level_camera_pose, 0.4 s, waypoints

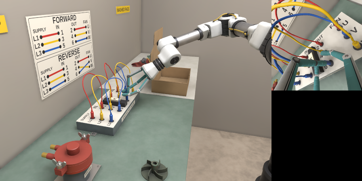R -65 417 963, -80 60 -6, 60 80 5, 32, tips 0 26 181, 18 10 200, -18 10 200. Base. Camera 514, 0 40 92, 100 0 0
R484604491420560494560580505032t500500500i500500500m500500500 B500500500

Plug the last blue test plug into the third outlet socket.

R485608491421560494560580505035t500506498
